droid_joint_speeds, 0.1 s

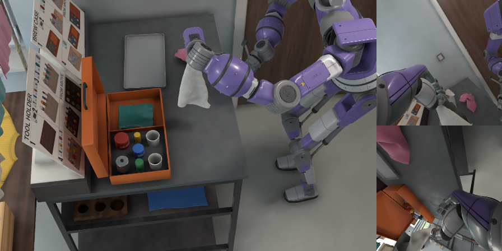R joints 36 40 -64 120 -30 -33 -117, 429 9 885, 75 59 31, 24 19 -95, 41, tips 15 19 124, 21 75 126, 4 75 126, -13 74 122. L joints 111 37 -58 68 126 -80 -52, 560 92 1198, 1 -41 -91, -3 91 -41, 0, tips 16 -35 123, 23 -49 125, 4 -45 124, -13 -47 122. Torso joints 448. Base. Camera 720 1359 2507, -6 -58 -81, -99 12 -2

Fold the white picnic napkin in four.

[0.00, 0.00, 0.00, 0.00, 0.00, 0.00, 0.00, 0.58, 0.000, 0.000, 0.000, 0.000, 0.000, 0.000, 0.000, 0.000, 0.000, 0.000, 0.000, 0.000, 0.00, 0.00, 0.00, 0.00, 0.00, 0.00, 0.00, 1.00, 0.000, 0.000, 0.000, 0.000, 0.000, 0.000, 0.000, 0.000, 0.000, 0.000, 0.000, 0.000, 0.000, 0.000, 0.000, 0.00]
